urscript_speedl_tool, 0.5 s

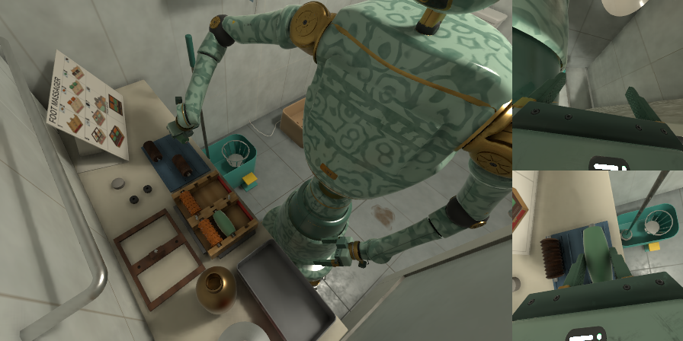R -266 768 694, -37 86 36, 77 7 63, 43. L 317 971 285, -75 64 16, -48 -36 -80, 110. Base. Camera 1606, 5 83 56, 100 -6 0

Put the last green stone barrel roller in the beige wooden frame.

speedl(in_tool([-0.172, -0.047, -0.122, 0.08, 0.11, 0.08]), a=5) # right
rq_move(191) # right
speedl(in_tool([0.000, 0.000, 0.000, 0.00, 0.00, 0.00]), a=5) # left
rq_move(0) # left
set_base([0.000, 0.000, 0.000])
